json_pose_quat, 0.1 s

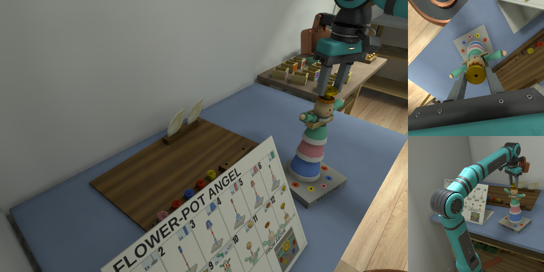R 530 -31 305, 0 0 -100, 39 92 1, 41. Base. Camera 309 607 586, 59 -56 -58, -68 -73 1
{"arm": {"position": [0.530, -0.031, 0.305], "rotation": [0.002, 0.196, 0.981, 0.002], "gripper": 0.041}, "base": [0.000, 0.000, 0.000]}

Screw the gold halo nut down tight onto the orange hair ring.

{"arm": {"position": [0.530, -0.031, 0.296], "rotation": [0.002, 0.331, 0.944, 0.002], "gripper": 0.031}}
